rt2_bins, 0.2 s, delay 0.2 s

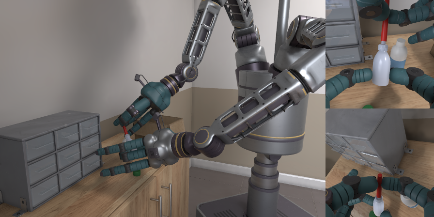R 848 102 170, 82 1 -57, -25 -89 -38, 4, tips 0 -18 207, 37 130 229, 0 15 210, -37 133 229. L 823 146 76, 52 -80 -30, -84 -54 0, 30, tips 0 32 208, 37 -130 230, 0 -26 210, -37 -137 227. Camera 1031 1057 442, -35 -91 -21, -94 35 0

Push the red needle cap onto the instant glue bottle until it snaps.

0 128 128 128 128 128 128 255 128 128 128 128 128 128 128 128 128 128 125 129 128 128 128 128 128 128 210 128 130 128 128 128 128 128 126 128 128 128 128
